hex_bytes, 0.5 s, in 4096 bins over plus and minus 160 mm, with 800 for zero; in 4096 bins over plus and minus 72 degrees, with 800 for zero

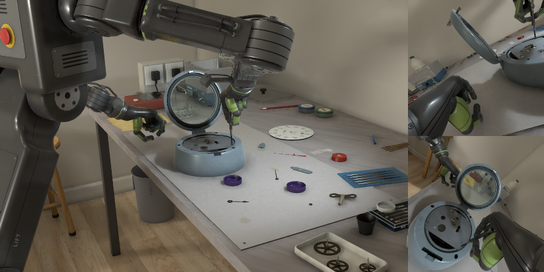R 58 436 1339, 3 99 10, -26 -9 96, 0, tips 17 36 106, 19 53 108, 7 45 63, -10 43 55, -22 42 51. L -171 528 1507, 37 93 -1, -79 31 -53, 3, tips 17 -34 107, 18 -60 107, 6 -43 74, -10 -40 66, -21 -39 59. Base. Camera 554, -1 33 94, 100 4 0

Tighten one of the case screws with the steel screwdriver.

7FA7FC8008037F8871FFF800800800800800800800800800800800800800800800800800800800800800F84800800800800800800800800800800800800800800800800800800
